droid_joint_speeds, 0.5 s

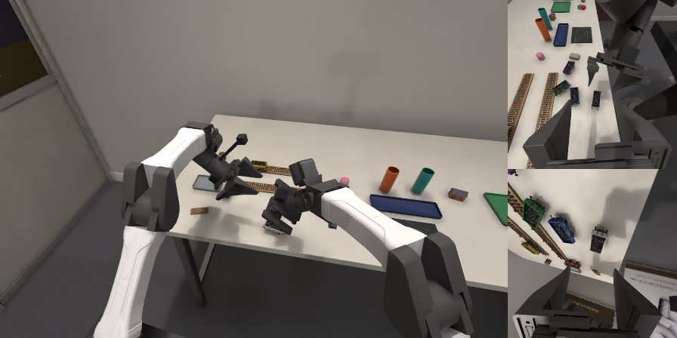R joints 36 49 61 32 69 -45, 524 75 95, 26 62 -74, -96 11 -24, 75. L joints -2 54 44 83 40 95, 551 160 190, 2 -77 -64, -99 -10 9, 75. Camera 35 23 714, 72 20 -66, 27 -96 0

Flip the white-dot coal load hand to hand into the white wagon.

[-0.01, -0.81, 0.76, 0.00, -0.01, -0.02, 0.01, 0.00, 0.00, 0.00, 0.00, 0.00, 0.00, 0.01]
